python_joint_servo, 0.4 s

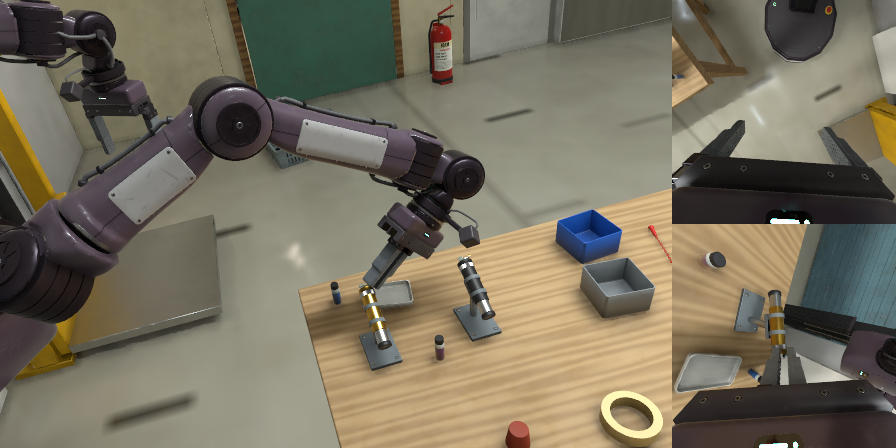R joints -57 144 -29 60 -13 108 58, 355 -547 115, -56 54 -63, -60 26 76, 9. L joints 160 -10 -133 86 -27 71 -158, 436 -81 288, 0 0 -100, 0 100 0, 110. Torso joints 615. Camera -242 -786 677, 74 36 -57, 34 -93 -15
right.servo_j([-1.002, 2.509, -0.509, 1.044, -0.229, 1.881, 1.009])
right.gripper.move(0.009)
left.servo_j([2.789, -0.172, -2.321, 1.501, -0.463, 1.243, -2.758])
left.gripper.move(0.110)
torso.move(0.615)

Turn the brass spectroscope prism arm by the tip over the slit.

right.servo_j([-1.002, 2.508, -0.510, 1.045, -0.228, 1.882, 1.008])
right.gripper.move(0.000)
